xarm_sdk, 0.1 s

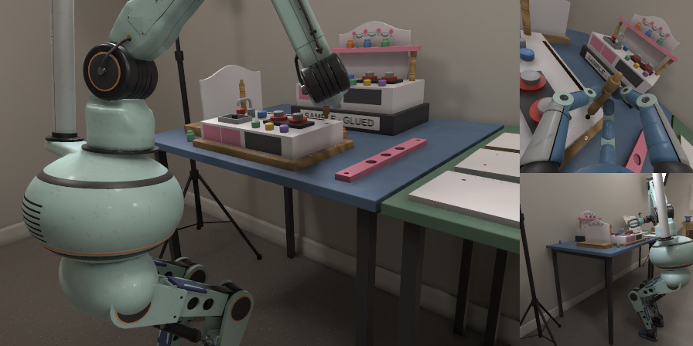R 364 -257 919, 79 57 -22, 58 -82 -3, 15, tips 0 -16 146, 12 11 147, -10 10 147. Base. Camera -454 -860 1060, 65 69 -32, 71 -70 -7
arm.set_servo_cartesian([364.3, -256.9, 919.1, -172.0, -76.9, 27.5])
arm.set_gripper_position(89)
arm.move_thumb(0.0, -16.0, 146.4)
arm.move_index(11.7, 10.5, 147.3)
arm.move_middle(-10.0, 10.4, 146.7)
base.move(0.0, 0.0, 0.0)

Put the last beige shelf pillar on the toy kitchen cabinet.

arm.set_servo_cartesian([363.4, -258.0, 915.0, -173.9, -76.7, 29.4])
arm.set_gripper_position(0)
arm.move_thumb(0.0, -0.3, 138.8)
arm.move_index(10.2, 0.0, 144.6)
arm.move_middle(-9.5, -0.4, 143.8)
